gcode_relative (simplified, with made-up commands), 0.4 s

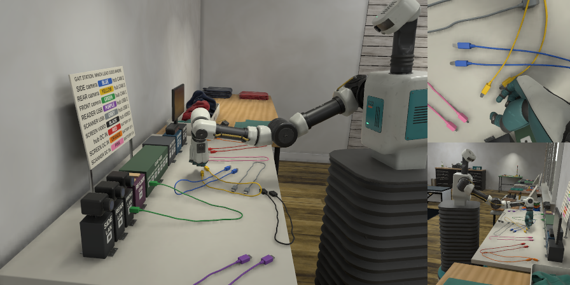R 621 -358 858, 9 -84 -54, -11 53 -84, 11, tips 15 30 124, 15 68 125, 7 44 73, -10 40 65, -22 39 59. Base. Camera 773 969 1325, -15 -95 -28, -99 15 2

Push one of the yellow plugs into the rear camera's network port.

G91 G1 X-0.4 Y-0.5 Z3.6 A0.0 B0.0 C0.0 S5.3
M100 (thumb) -0.4 -8.0 2.0
M100 (index) -0.2 6.0 2.0
M100 (middle) -0.9 0.2 1.8
M100 (ring) 0.0 0.0 0.9
M100 (little) -0.6 0.1 0.7
